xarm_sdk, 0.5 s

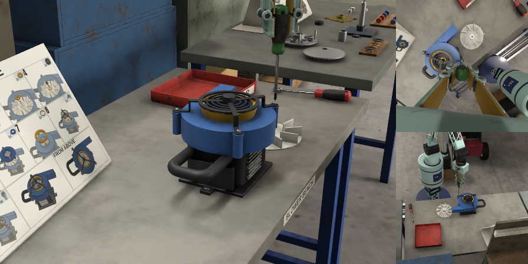R 619 -80 324, 0 0 -100, -98 -22 0, 30. Base. Camera 817 1106 603, -3 -92 -40, -100 3 0
arm.set_servo_cartesian([618.6, -79.8, 323.6, -180.0, -0.1, -77.5])
arm.set_gripper_position(146)
base.move(0.0, 0.0, 0.0)

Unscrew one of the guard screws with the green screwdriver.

arm.set_servo_cartesian([618.7, -80.3, 313.3, -180.0, -0.1, -113.8])
arm.set_gripper_position(1)
base.move(0.0, 0.1, 0.0)
